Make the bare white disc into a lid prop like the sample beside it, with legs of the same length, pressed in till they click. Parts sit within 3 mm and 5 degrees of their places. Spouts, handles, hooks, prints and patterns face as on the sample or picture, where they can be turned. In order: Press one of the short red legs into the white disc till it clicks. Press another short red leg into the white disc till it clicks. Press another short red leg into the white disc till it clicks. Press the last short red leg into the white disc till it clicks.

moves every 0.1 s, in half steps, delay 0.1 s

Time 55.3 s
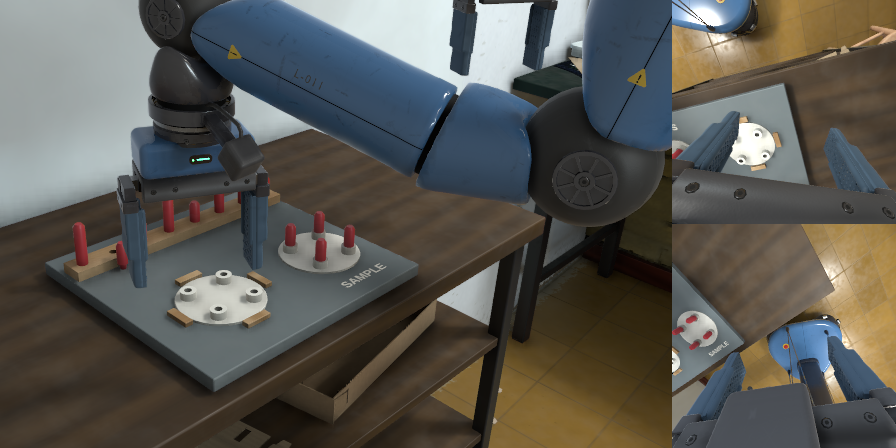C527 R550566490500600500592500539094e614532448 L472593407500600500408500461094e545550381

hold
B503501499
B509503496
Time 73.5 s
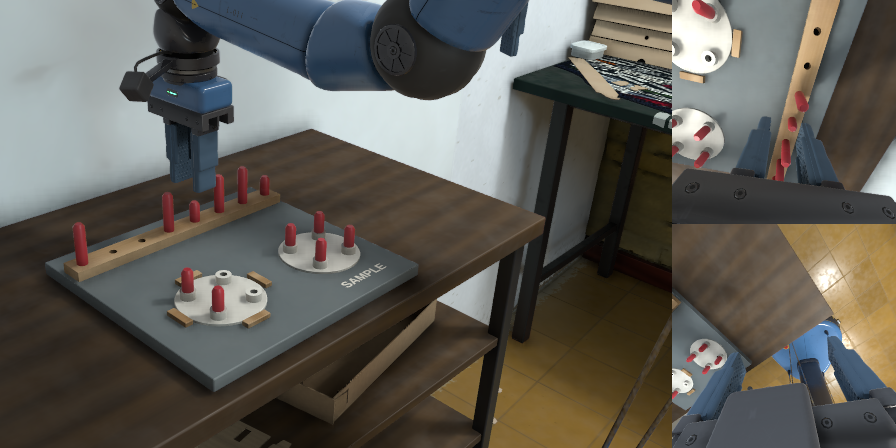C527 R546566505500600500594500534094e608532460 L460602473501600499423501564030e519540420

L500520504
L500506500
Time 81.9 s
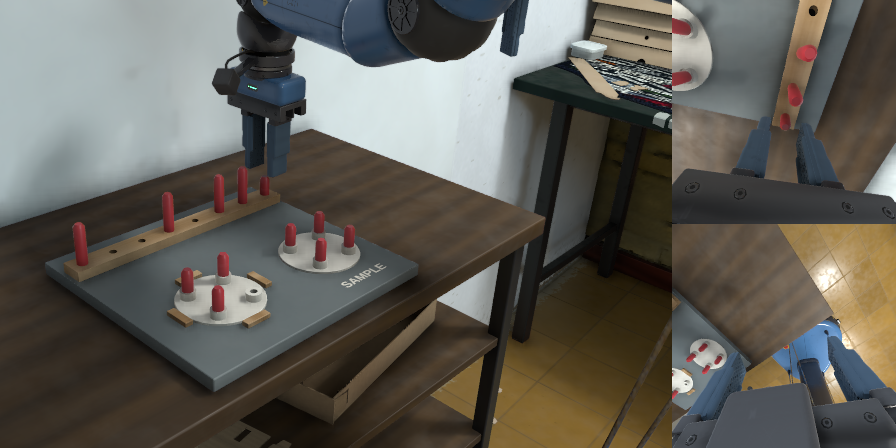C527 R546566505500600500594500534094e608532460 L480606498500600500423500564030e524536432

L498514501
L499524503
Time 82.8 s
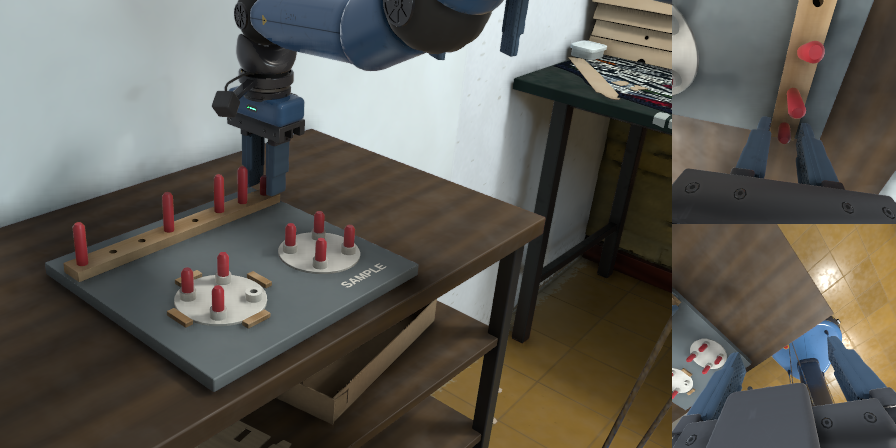C527 R546566505500600500594500534094e608532460 L480613498500600500423500564030e523535434

hold
hold
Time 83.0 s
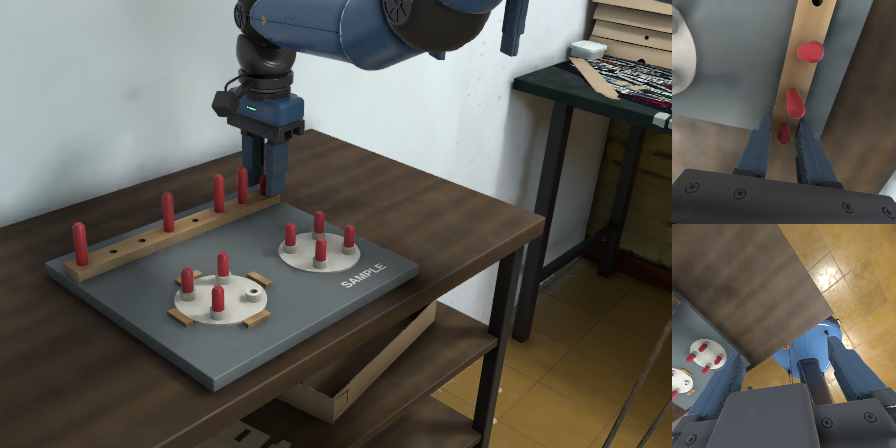C527 R546566505500600500594500534094e608532460 L480613499500600500423500564022e523535434

hold
hold
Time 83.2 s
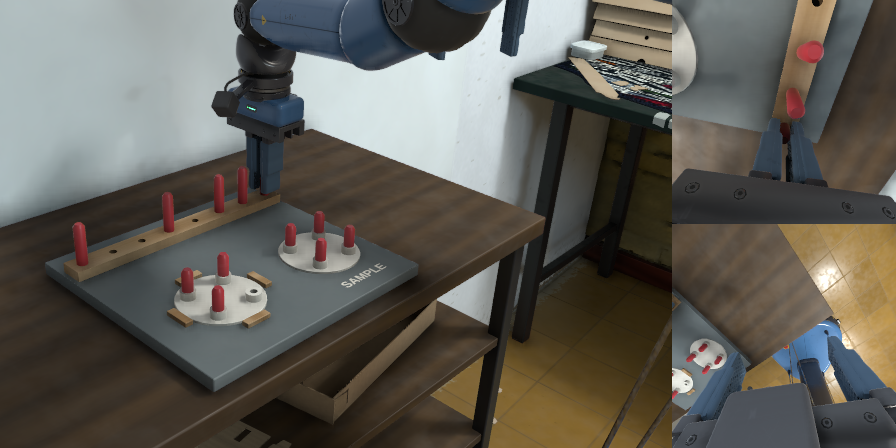C527 R546566505500600500594500534094e608532460 L480613499500600500423500564011e523535434

L501496497
L501484497
L499468498
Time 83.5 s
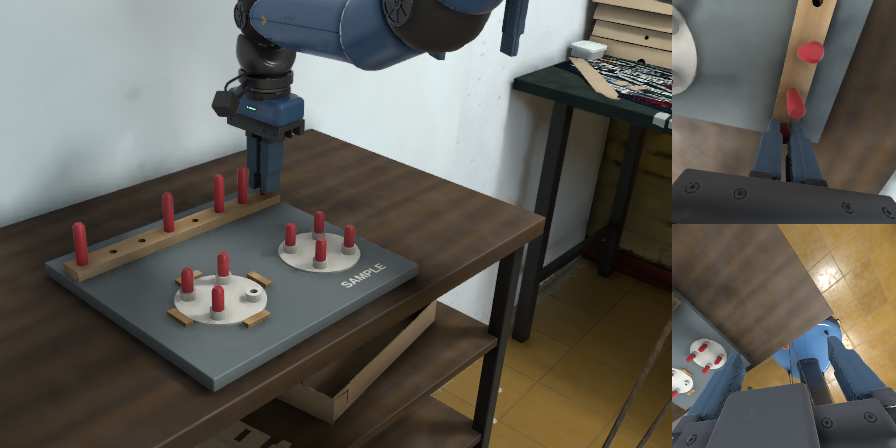C527 R546566505500600500594500534094e608532460 L480613498500600500423500564011e523535434

L500446491
L502432477
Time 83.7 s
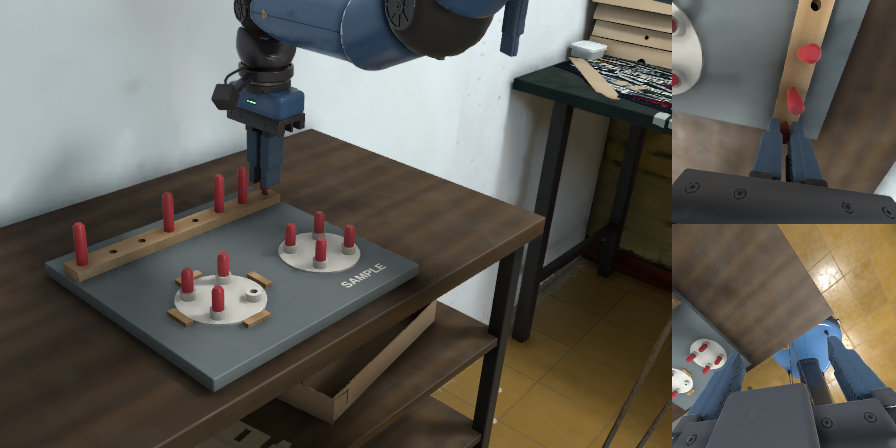C527 R546566505500600500594500534094e608532460 L480610498500600500423500564011e524536433

L503442445
L503462413
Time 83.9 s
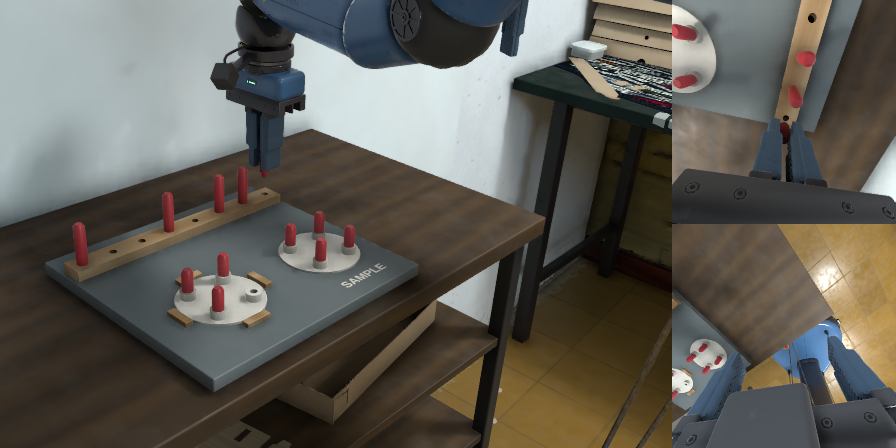C527 R546566505500600500594500534094e608532460 L480602496500600501423499564011e525538430

L503482395
L503496391
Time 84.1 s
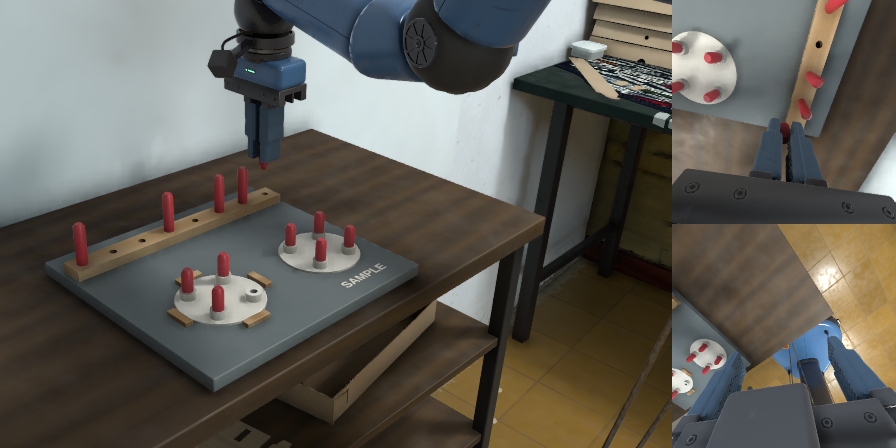C527 R546566505500600500594500534094e608532460 L480598487500600501423499564011e528542422

L505508390
L506514392
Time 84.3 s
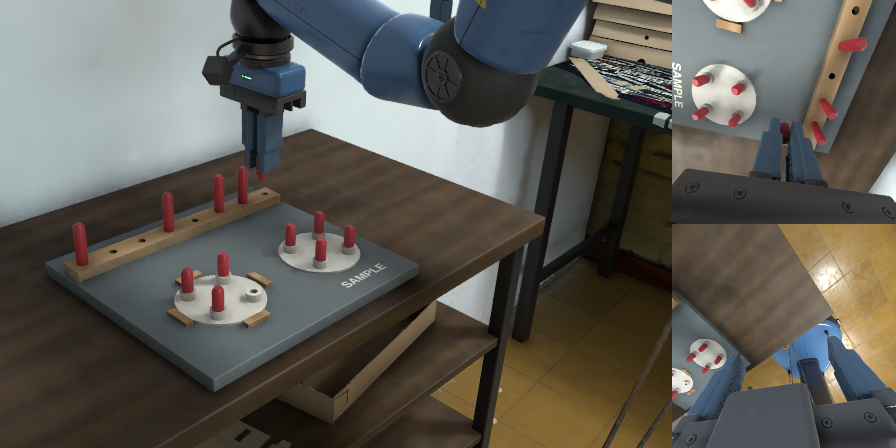C527 R546566505500600500594500534094e608532460 L480597475500600501423499564011e532546414

L505518394
L503522395
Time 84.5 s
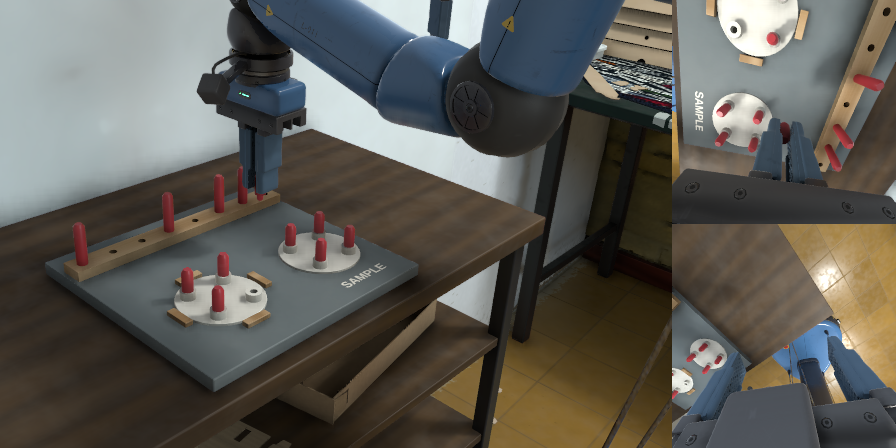C527 R546566505500600500594500534094e608532460 L481598466500600501423500564011e537549406

L502526398
L503528409
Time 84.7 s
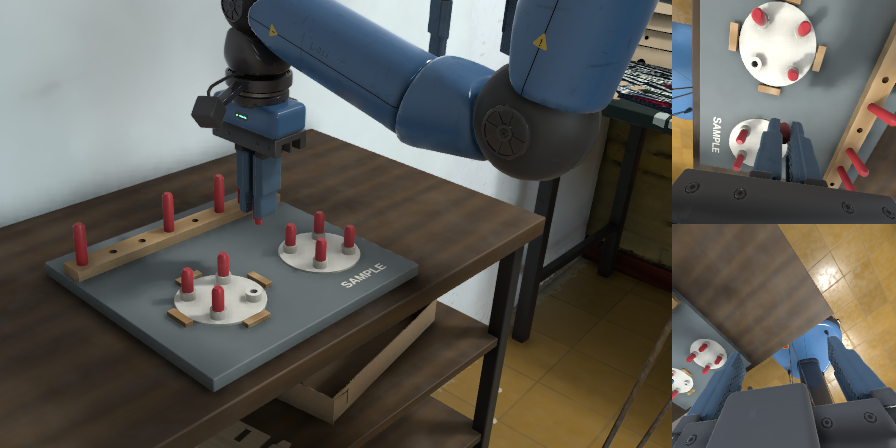C527 R546566505500600500594500534094e608532460 L481600454500600501423500564011e542551399

L502524434
L501520462
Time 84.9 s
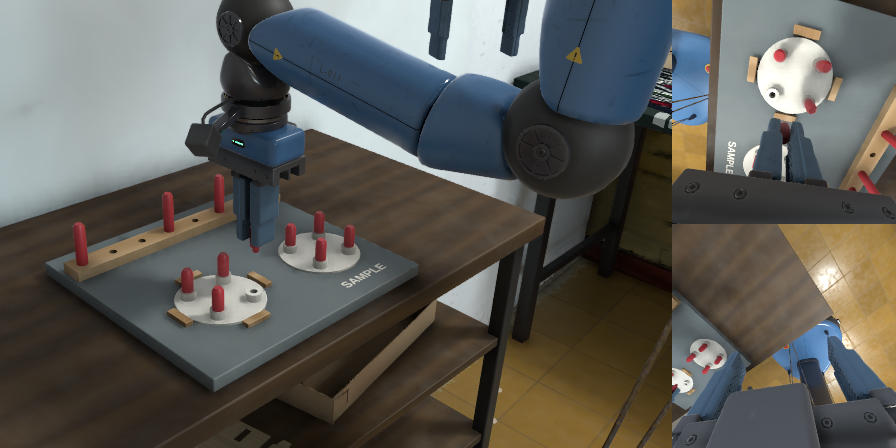C527 R546566505500600500594500534094e608532460 L482604441500600501423500564011e546552394

L501512484
hold
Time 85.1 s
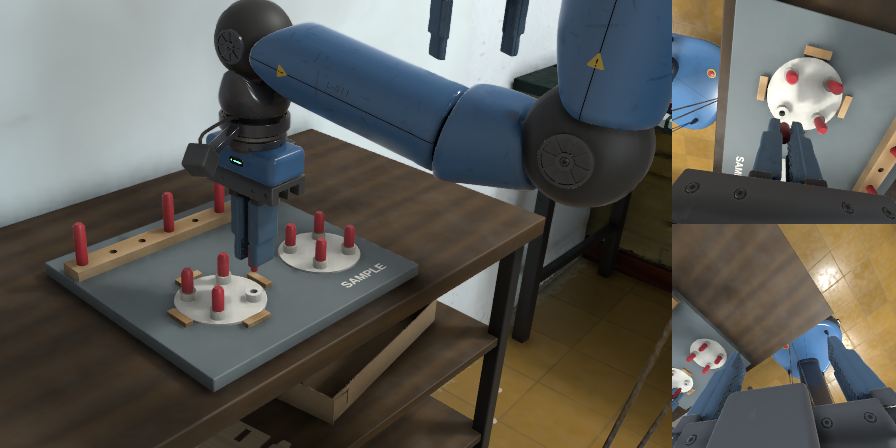C527 R546566505500600500594500534094e608532460 L482606437500600501423500564011e548552392

L500498500
hold
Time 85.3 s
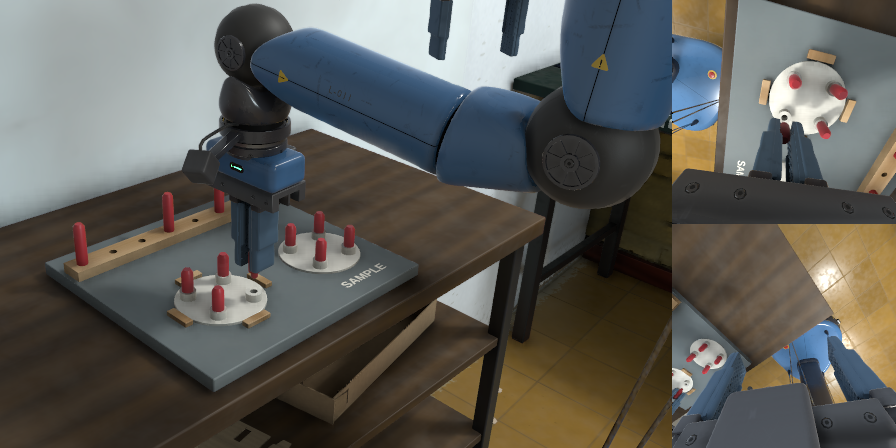C527 R546566505500600500594500534094e608532460 L482607436500600500423500564011e549552392

hold
hold
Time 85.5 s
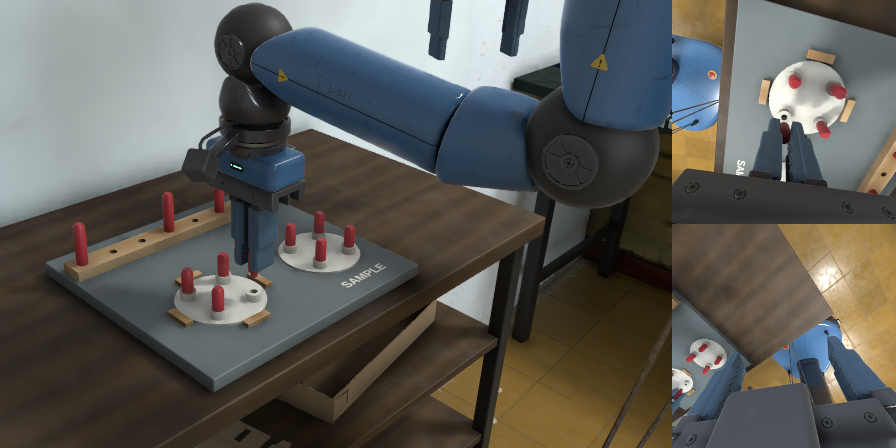C527 R546566505500600500594500534094e608532460 L482607436500600500423500564011e549552392

L500510500
L500518500
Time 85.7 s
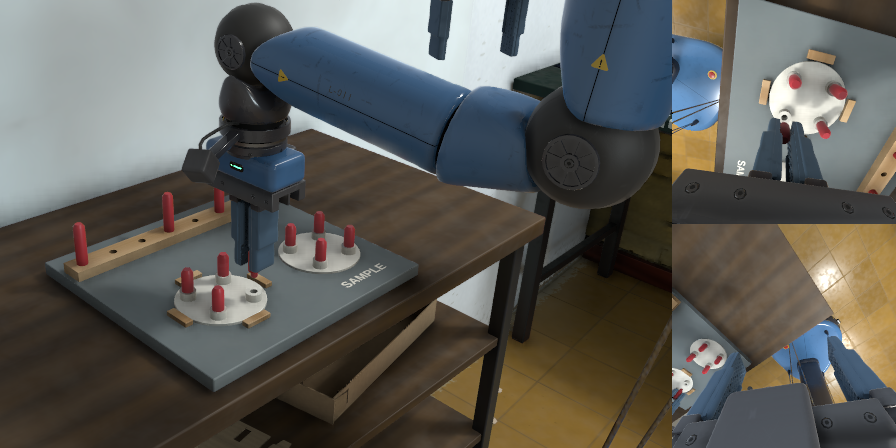C527 R546566505500600500594500534094e608532460 L482607436500600500423500564011e549552392

L500518500
L500514500
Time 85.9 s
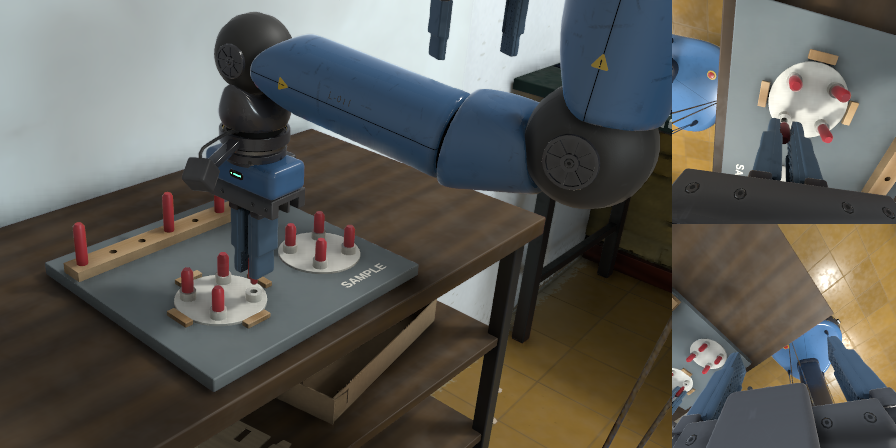C527 R546566505500600500594500534094e608532460 L482609436500600500423500564011e549552392

L500514500
L500514500
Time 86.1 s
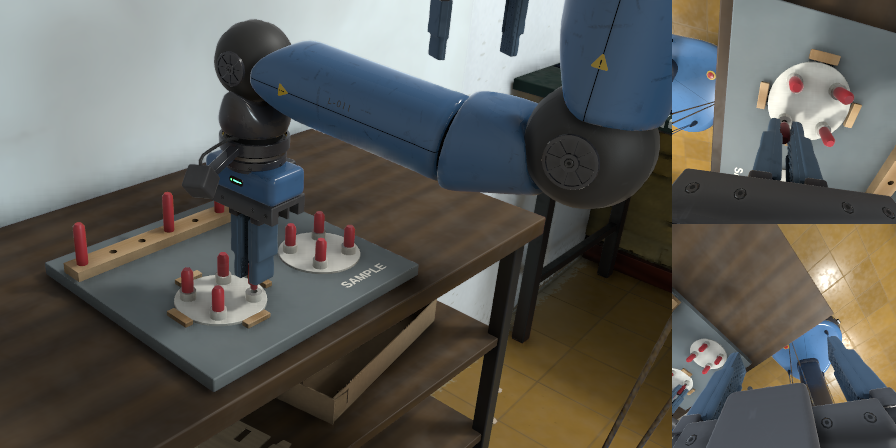C527 R546566505500600500594500534094e608532460 L482611436500600500423500564011e549552392

L500516500
L500520500
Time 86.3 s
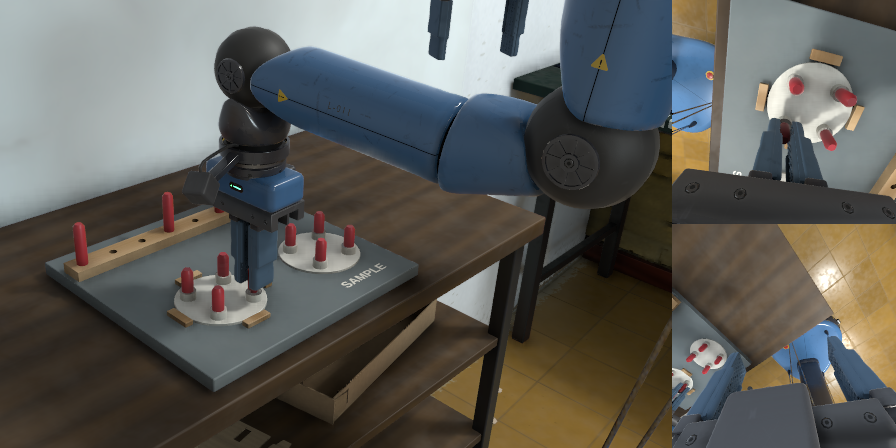C527 R546566505500600500594500534094e608532460 L482613436500600500423500564011e549552392

L500522500
L499530498
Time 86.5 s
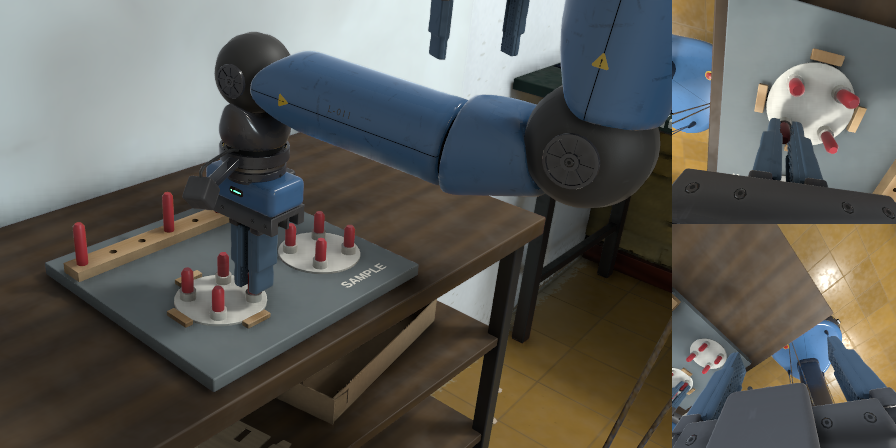C527 R546566505500600500594500534094e608532460 L482613436500600500423500564011e549552392

L499534498
L499536498
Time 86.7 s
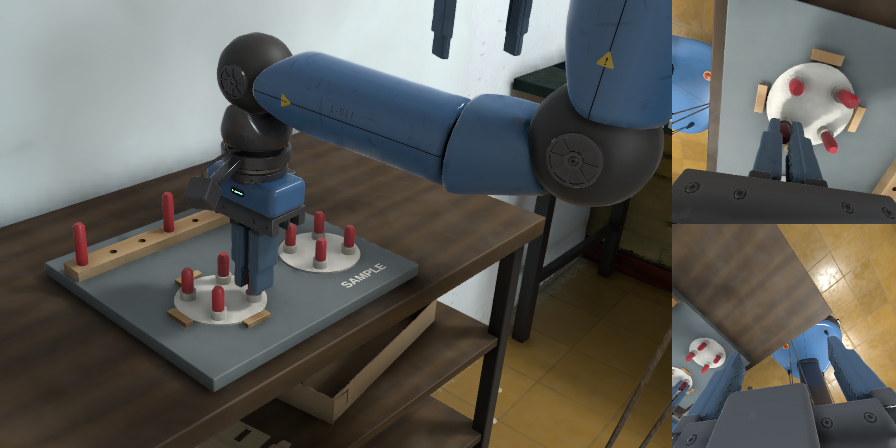C527 R547566505499600500594501534094e608531460 L482613436499600501423499564011e548552392

L501530497
L501520497
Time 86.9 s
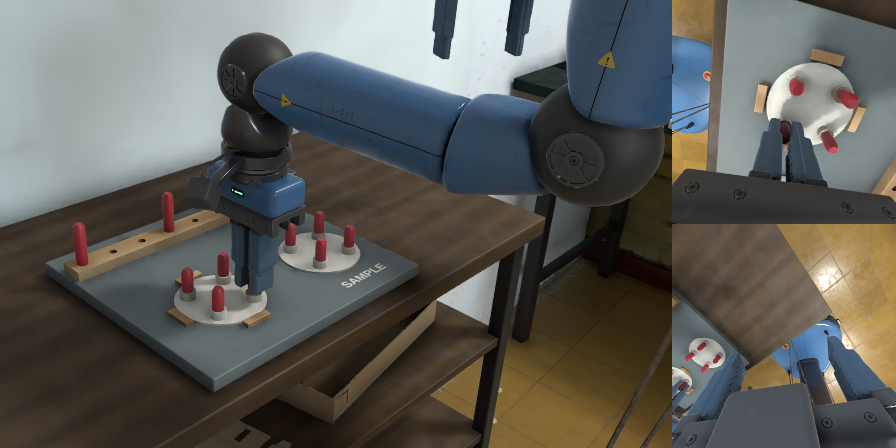C527 R547566505499600500594501534094e608532460 L482613436499600501423499564011e548552392

L501512497
L502506499
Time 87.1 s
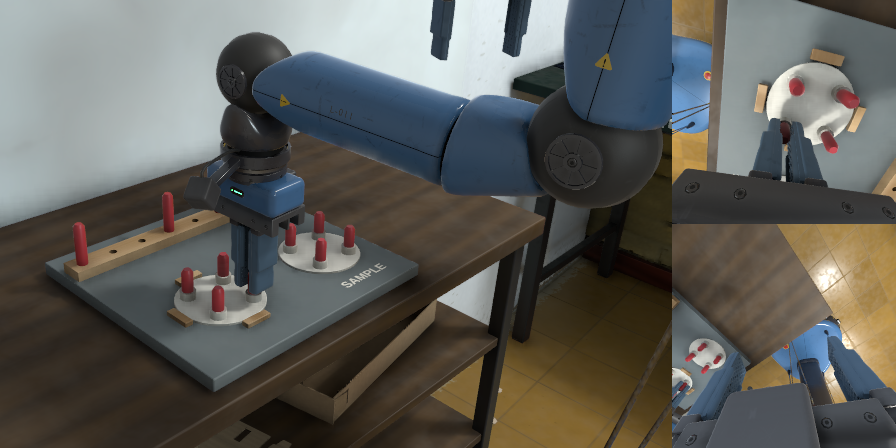C527 R546566505500600500594500534094e608532460 L482613436500600501423499564011e549552392

L502504499
hold
